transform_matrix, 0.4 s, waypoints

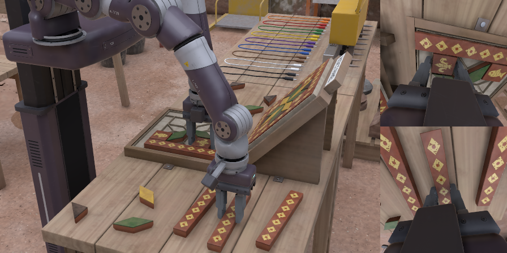R 553 -314 26, -1 0 -100, 100 0 -1, 30. L 386 -62 46, -1 1 -100, -100 -1 1, 54. Base. Camera 848 -1184 711, -36 81 -45, 92 39 -3
right matrix: 0.000 1.000 -0.006 0.553 1.000 0.000 0.002 -0.314 0.002 -0.006 -1.000 0.026; gripper: 0.030
left matrix: 0.011 -1.000 -0.006 0.386 -1.000 -0.011 0.008 -0.062 -0.008 0.006 -1.000 0.046; gripper: 0.054
base: 0.000 0.000 0.000

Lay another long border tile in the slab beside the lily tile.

right matrix: 0.000 1.000 -0.007 0.553 1.000 0.000 0.004 -0.315 0.004 -0.007 -1.000 0.040; gripper: 0.000
left matrix: 0.011 -1.000 -0.007 0.386 -1.000 -0.012 0.008 -0.061 -0.008 0.007 -1.000 0.059
